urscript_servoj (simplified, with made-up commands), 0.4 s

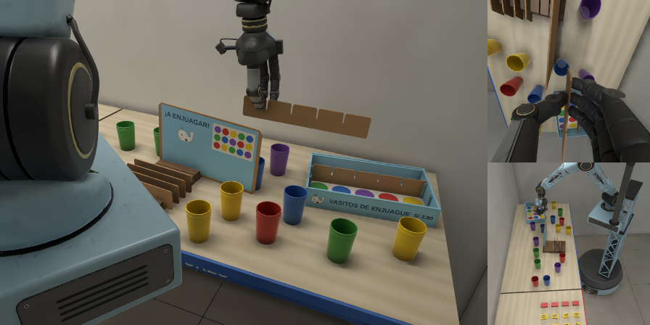R joints -62 36 -38 109 24 38 -25, 627 328 263, 15 -5 -99, 79 60 9, 0, tips 0 -12 175, 30 9 178, 0 9 178, -30 9 178. Torso joints 627. Base. Camera 47 -386 584, 53 70 -49, 82 -58 5
servoj([-1.0821, 0.6280, -0.6613, 1.8949, 0.4196, 0.6560, -0.4316])
rq_move(255)
set_thumb([0.000, -0.012, 0.175])
set_index([0.030, 0.009, 0.178])
set_middle([0.000, 0.009, 0.178])
set_ring([-0.030, 0.009, 0.178])
set_torso([0.627])
set_base([0.000, 0.000, 0.0000])

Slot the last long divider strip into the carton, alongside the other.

servoj([-0.8481, 0.6956, -0.5710, 1.8342, 0.4716, 0.6111, -0.6596])
set_thumb([0.000, -0.002, 0.171])
set_index([0.030, 0.005, 0.176])
set_middle([0.000, 0.003, 0.176])
set_ring([-0.030, 0.002, 0.176])
set_base([0.000, 0.000, 0.0001])
